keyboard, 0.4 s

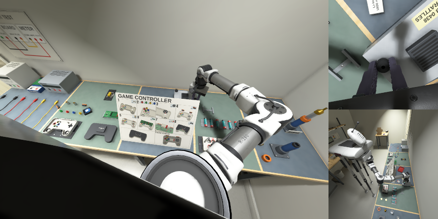R 223 585 528, 0 100 0, -84 0 54, 22. Base. Head 21 54. Camera 658, 0 80 59, 100 0 0

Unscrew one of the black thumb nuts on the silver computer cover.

> q13 z15
